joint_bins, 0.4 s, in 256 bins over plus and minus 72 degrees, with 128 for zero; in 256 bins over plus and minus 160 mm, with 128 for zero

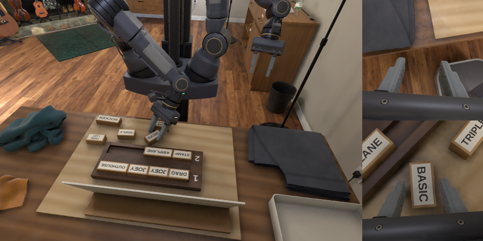R joints -24 62 21 106 97 -68 147, 428 -11 41, 40 -37 -84, -68 -74 0, 50. L joints 76 -27 6 134 33 57 74, 227 371 230, 50 -13 -86, -26 -97 0, 50. Torso joints 499. Base. Camera 972 143 629, -73 -7 -68, -12 99 2

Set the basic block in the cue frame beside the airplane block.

128 129 127 128 128 128 128 0 128 128 128 128 128 128 128 115 128 128 128 128
